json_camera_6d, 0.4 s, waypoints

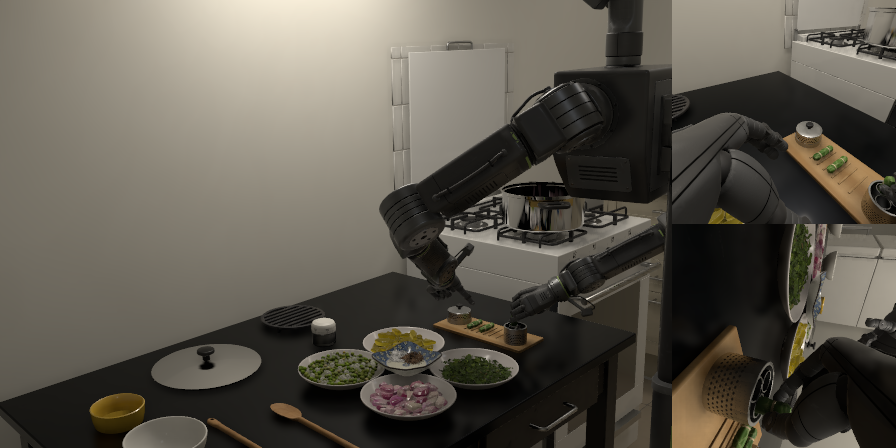R 445 234 1815, -46 49 74, -79 16 -59, 4, tips 13 27 105, 13 50 106, 5 37 57, -8 35 51, -18 34 46. L 292 169 1726, 63 64 43, 42 19 -89, 72, tips 12 3 105, 20 -81 105, 5 -82 105, -8 -34 55, -18 -33 50. Base. Camera 728, -4 -97 -23
{"right": {"position": [0.445, 0.234, 1.815], "rotation": [0.404, 0.858, -0.318, -0.793, 0.156, -0.588], "gripper": 0.004, "thumb": [0.013, 0.027, 0.105], "index": [0.013, 0.050, 0.106], "middle": [0.005, 0.037, 0.057], "ring": [-0.008, 0.035, 0.051], "little": [-0.018, 0.034, 0.046]}, "left": {"position": [0.292, 0.169, 1.726], "rotation": [0.654, -0.741, 0.152, 0.420, 0.189, -0.888], "gripper": 0.072, "thumb": [0.012, 0.003, 0.105], "index": [0.020, -0.081, 0.105], "middle": [0.005, -0.082, 0.105], "ring": [-0.008, -0.034, 0.055], "little": [-0.018, -0.033, 0.050]}, "base": [0.000, 0.000, 0.000]}

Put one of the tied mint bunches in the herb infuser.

{"right": {"position": [0.446, 0.235, 1.815], "rotation": [0.404, 0.858, -0.318, -0.793, 0.156, -0.588], "gripper": 0.006, "thumb": [0.013, 0.026, 0.105], "index": [0.013, 0.052, 0.105], "middle": [0.005, 0.037, 0.057], "ring": [-0.008, 0.035, 0.051], "little": [-0.018, 0.034, 0.045]}, "left": {"position": [0.293, 0.169, 1.726], "rotation": [0.654, -0.741, 0.152, 0.420, 0.189, -0.888], "gripper": 0.072, "thumb": [0.012, 0.003, 0.105], "index": [0.020, -0.081, 0.105], "middle": [0.005, -0.082, 0.105], "ring": [-0.008, -0.034, 0.056], "little": [-0.018, -0.033, 0.050]}, "base": [0.000, 0.000, 0.000]}
